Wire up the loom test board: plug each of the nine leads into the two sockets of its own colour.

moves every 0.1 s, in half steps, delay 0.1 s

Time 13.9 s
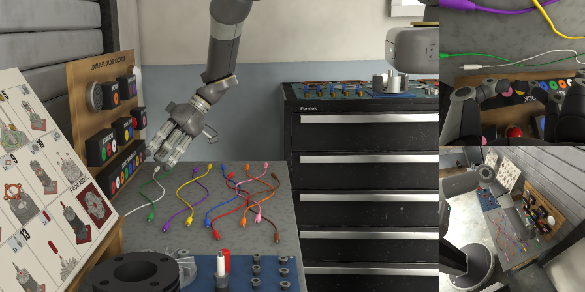C514 R454590571437574478511480403005t500484658i530624658m500513660r470624658e518476514

R468526504
R474524504
R482524502
R488524500
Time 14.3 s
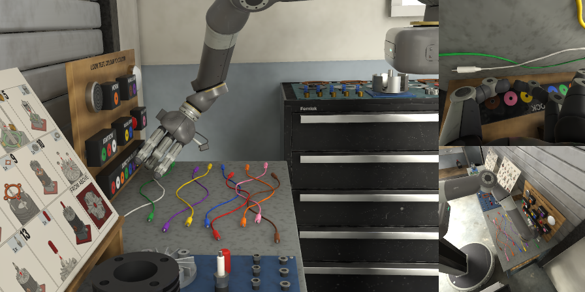C514 R447596572437574478511480403005t500484658i530624658m500513660r470624658e518482517

R494520500
R498512500
R504504500
R510502500e500504494
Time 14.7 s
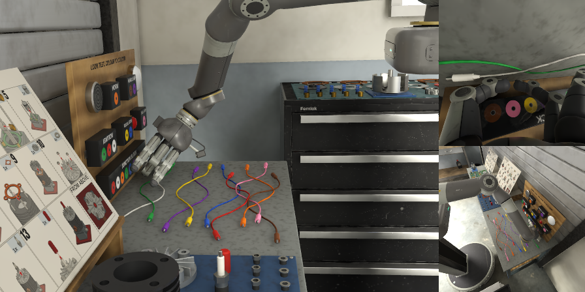C514 R446599572437574478511480403005t500484658i530624658m500513660r470624658e518485517

R514500498
R520500498
R526500498
R534500496
